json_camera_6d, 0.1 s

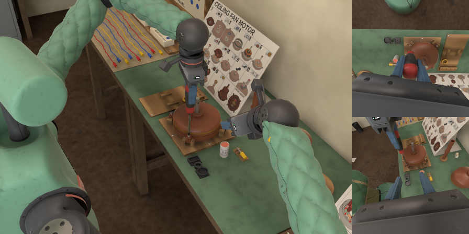R 155 13 1093, -34 4 94, 90 -29 34, 46. L 43 -62 1229, -1 76 65, -24 -63 74, 29. Camera 963, -1 -76 -65
{"right": {"position": [0.155, 0.013, 1.093], "rotation": [-0.288, -0.956, -0.058, 0.896, -0.290, 0.336], "gripper": 0.046}, "left": {"position": [0.043, -0.062, 1.229], "rotation": [-0.971, 0.150, -0.188, -0.241, -0.629, 0.739], "gripper": 0.029}}

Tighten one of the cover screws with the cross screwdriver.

{"right": {"position": [0.156, 0.013, 1.093], "rotation": [-0.288, -0.956, -0.058, 0.896, -0.290, 0.336], "gripper": 0.046}, "left": {"position": [0.044, -0.063, 1.229], "rotation": [-1.000, -0.010, 0.012, 0.016, -0.643, 0.766], "gripper": 0.000}}
